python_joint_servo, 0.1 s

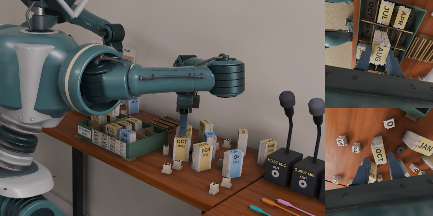R joints 105 60 -107 121 -86 83 -67, 385 -240 906, 1 0 -100, 80 60 0, 37. L joints 114 23 -100 119 -71 79 3, 324 33 971, 0 0 -100, 100 0 0, 31. Torso joints 336. Base. Camera -620 -1021 1377, 72 63 -30, 67 -74 5
right.servo_j([1.829, 1.046, -1.861, 2.118, -1.504, 1.448, -1.169])
right.gripper.move(0.037)
left.servo_j([1.988, 0.393, -1.741, 2.076, -1.231, 1.386, 0.047])
left.gripper.move(0.031)
torso.move(0.336)
base.move(0.000, 0.000, 0.000)

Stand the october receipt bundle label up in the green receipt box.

right.servo_j([1.791, 1.034, -1.877, 2.111, -1.535, 1.419, -1.162])
left.servo_j([1.932, 0.372, -1.796, 2.086, -1.313, 1.341, 0.073])
left.gripper.move(0.022)
